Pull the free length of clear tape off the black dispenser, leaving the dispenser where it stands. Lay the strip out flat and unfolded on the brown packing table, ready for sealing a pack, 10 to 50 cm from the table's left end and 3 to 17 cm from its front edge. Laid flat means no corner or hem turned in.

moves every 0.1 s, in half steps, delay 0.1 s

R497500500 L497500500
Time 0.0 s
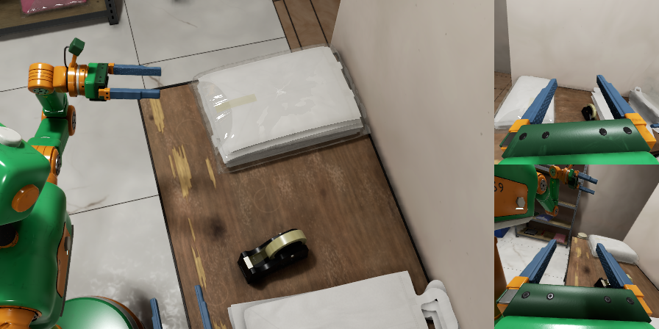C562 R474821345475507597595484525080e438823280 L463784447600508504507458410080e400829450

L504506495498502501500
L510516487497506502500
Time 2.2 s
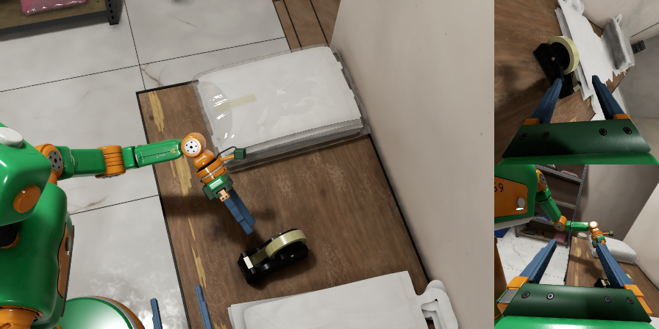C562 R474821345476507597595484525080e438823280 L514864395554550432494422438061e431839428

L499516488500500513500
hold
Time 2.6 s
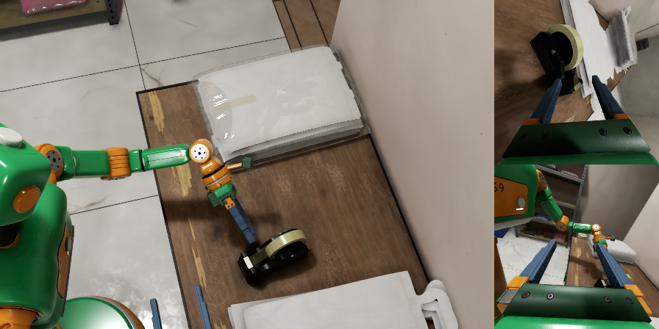C562 R474821345475507597595484525080e438823280 L514867393551553432498422438061e432839427

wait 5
L495502494500500500469
L495508486
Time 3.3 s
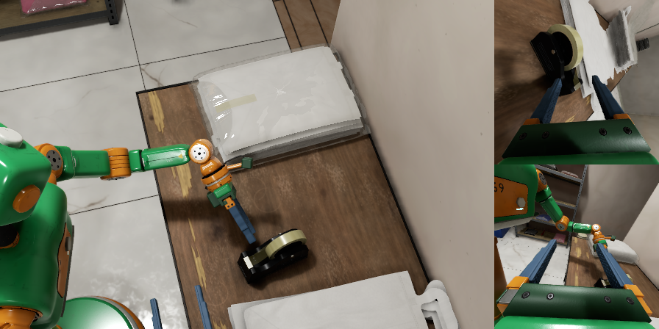C562 R474821345475507597595484525080e438823280 L514867393551553432499422438061e432839427

L498516477
L501522472
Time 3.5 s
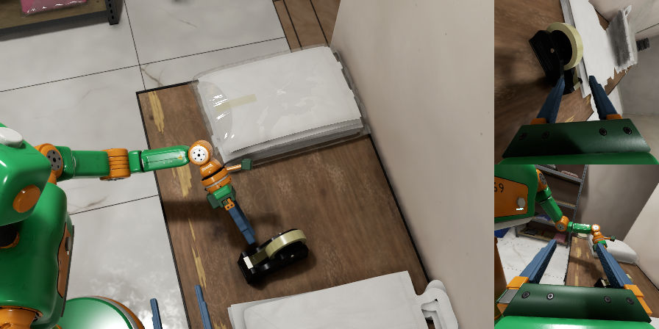C562 R474821345475507597595484525080e438823280 L513867392551553432499422438038e432839427

L507524470
L514522472
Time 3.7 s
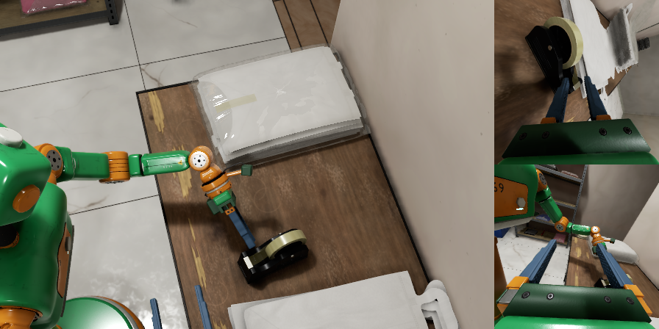C562 R474821345475507597595484525080e438823280 L514870388551553432499422438030e433840424

L516518475
L514516479
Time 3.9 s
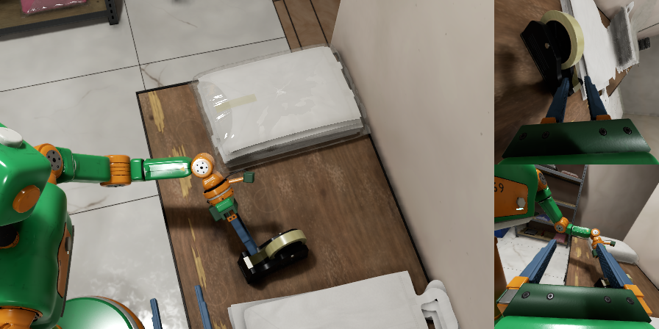C562 R474821345475507597595484525080e438823280 L515872386551553432498422438030e434840423

L513514480
L511514482
